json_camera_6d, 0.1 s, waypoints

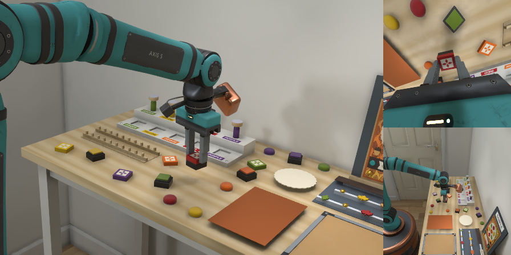R 13 67 1197, -2 92 39, -67 -31 68, 37. Base. Camera 1380, 5 -93 -37
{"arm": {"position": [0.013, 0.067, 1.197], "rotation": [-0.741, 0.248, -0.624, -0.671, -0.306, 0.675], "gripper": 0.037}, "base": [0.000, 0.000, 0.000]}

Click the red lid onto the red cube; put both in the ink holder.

{"arm": {"position": [0.019, 0.018, 1.282], "rotation": [-0.711, 0.263, -0.652, -0.703, -0.298, 0.646], "gripper": 0.026}, "base": [0.000, 0.000, 0.000]}
